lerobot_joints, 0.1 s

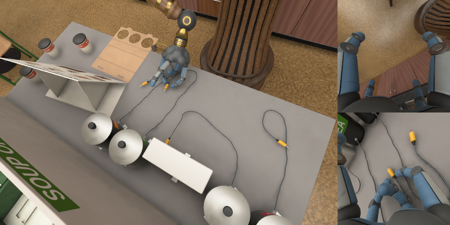R joints 50 76 -134 115 3 -73 -64, 665 -261 13, 71 -17 -68, -66 16 -73, 95, tips 0 -141 158, 19 -1 175, 0 -26 113, -25 -2 177. L joints 3 103 81 117 -105 -92 -31, 337 680 422, 0 0 -100, 0 -100 0, 195, tips 0 110 179, 110 0 179, 0 -110 179, -110 0 179. Torso joints 421. Base. Camera 1053 27 762, -29 -28 -91, -34 92 -18
{"right_j1.pos": 50.1, "right_j2.pos": 75.5, "right_j3.pos": -134.4, "right_j4.pos": 115.2, "right_j5.pos": 3.5, "right_j6.pos": -72.8, "right_j7.pos": -63.7, "right_grip.pos": 49, "right_thumb_x.pos": 0.0, "right_thumb_y.pos": -140.9, "right_thumb_z.pos": 158.2, "right_index_x.pos": 18.9, "right_index_y.pos": -0.9, "right_index_z.pos": 175.1, "right_middle_x.pos": 0.0, "right_middle_y.pos": -25.9, "right_middle_z.pos": 113.3, "right_ring_x.pos": -24.6, "right_ring_y.pos": -2.2, "right_ring_z.pos": 176.8, "left_j1.pos": 3.3, "left_j2.pos": 102.9, "left_j3.pos": 81.5, "left_j4.pos": 116.8, "left_j5.pos": -105.2, "left_j6.pos": -91.7, "left_j7.pos": -31.3, "left_grip.pos": 100, "left_thumb_x.pos": 0.0, "left_thumb_y.pos": 109.8, "left_thumb_z.pos": 178.8, "left_index_x.pos": 109.8, "left_index_y.pos": 0.0, "left_index_z.pos": 178.8, "left_middle_x.pos": 0.0, "left_middle_y.pos": -109.9, "left_middle_z.pos": 178.8, "left_ring_x.pos": -109.8, "left_ring_y.pos": 0.0, "left_ring_z.pos": 178.8, "t1.pos": 420.7, "forward.pos": 0.0, "left.pos": 0.0, "turn_left.pos": 0.0}

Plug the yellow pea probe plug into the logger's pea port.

{"right_j1.pos": 50.2, "right_j2.pos": 76.2, "right_j3.pos": -135.0, "right_j4.pos": 115.6, "right_j5.pos": 2.8, "right_j6.pos": -71.9, "right_j7.pos": -64.2, "right_grip.pos": 49, "right_thumb_x.pos": 0.0, "right_thumb_y.pos": -141.0, "right_thumb_z.pos": 158.1, "right_index_x.pos": 19.9, "right_index_y.pos": -0.9, "right_index_z.pos": 175.1, "right_middle_x.pos": 0.0, "right_middle_y.pos": -25.7, "right_middle_z.pos": 113.3, "right_ring_x.pos": -16.6, "right_ring_y.pos": -1.2, "right_ring_z.pos": 176.8, "left_j1.pos": 3.3, "left_j2.pos": 102.9, "left_j3.pos": 81.5, "left_j4.pos": 116.9, "left_j5.pos": -105.2, "left_j6.pos": -91.7, "left_j7.pos": -31.3, "left_grip.pos": 100, "left_thumb_x.pos": 0.0, "left_thumb_y.pos": 109.8, "left_thumb_z.pos": 178.8, "left_index_x.pos": 109.9, "left_index_y.pos": 0.0, "left_index_z.pos": 178.8, "left_middle_x.pos": 0.0, "left_middle_y.pos": -109.9, "left_middle_z.pos": 178.8, "left_ring_x.pos": -109.9, "left_ring_y.pos": 0.0, "left_ring_z.pos": 178.8, "t1.pos": 420.7, "forward.pos": 0.1, "left.pos": 0.0, "turn_left.pos": 0.0}
